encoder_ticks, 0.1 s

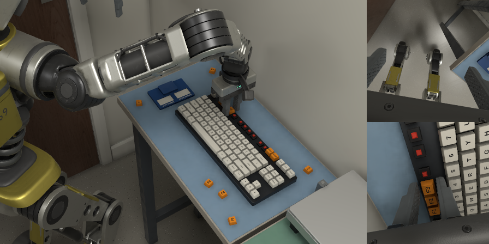R joints -32 129 -6 104 -57 44 128, 379 -434 36, 2 0 -100, -88 47 -1, 24. L joints 102 13 -82 92 102 -100 80, 403 -3 206, 0 0 -100, 0 -100 0, 110. Torso joints 390. Base. Camera -493 -780 1025, 58 33 -75, 50 -87 0
1684,3521,1977,3231,1395,2546,3502,24,3211,2200,1117,3091,3213,905,2962,110,390,0,0,2048

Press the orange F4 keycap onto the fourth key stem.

1694,3522,1976,3233,1397,2554,3495,31,3210,2201,1117,3092,3213,906,2962,110,390,0,0,2048
